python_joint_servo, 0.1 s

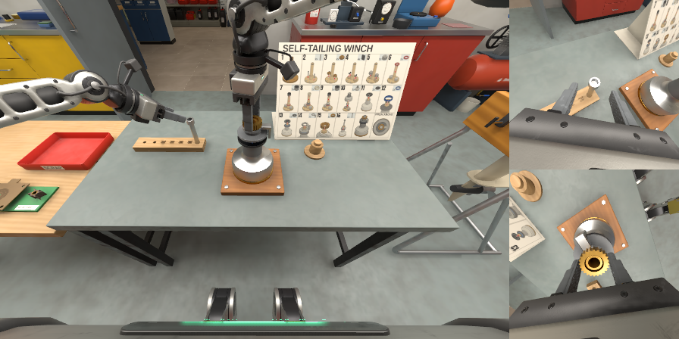R joints 122 -2 -131 68 -42 71 157, 499 6 215, 0 -1 -100, -95 30 0, 49. L joints 89 59 -98 87 -73 35 -23, 599 254 166, 57 -48 -67, -65 -76 0, 58. Torso joints 381. Base. Head 0 50. Camera 117 0 470, 64 0 -77, 0 -100 0
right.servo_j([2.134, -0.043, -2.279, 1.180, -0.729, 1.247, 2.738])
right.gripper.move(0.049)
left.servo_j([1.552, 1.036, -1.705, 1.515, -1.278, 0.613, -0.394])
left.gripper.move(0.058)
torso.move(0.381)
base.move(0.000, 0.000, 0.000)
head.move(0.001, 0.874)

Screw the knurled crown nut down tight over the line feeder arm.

right.gripper.move(0.060)
